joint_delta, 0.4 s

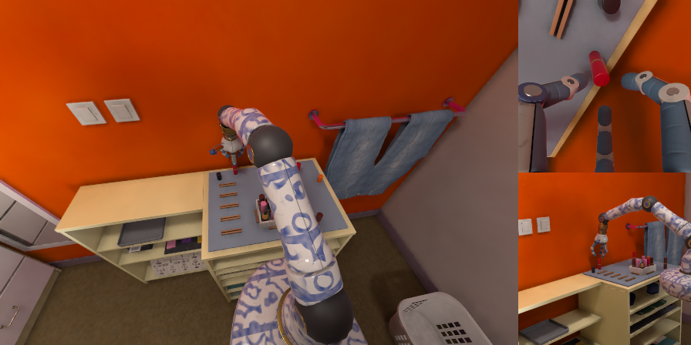R joints -13 47 2 66 -5 55 17, 681 138 957, 22 0 -98, 98 -1 22, 44, tips 0 -30 147, 26 15 147, -26 15 147. Torso joints 527. Base. Camera 18 137 1551, 67 -12 -73, -18 -98 0

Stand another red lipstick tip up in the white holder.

R498502498508498487503496t500503500i497499500m502498500 B500500500
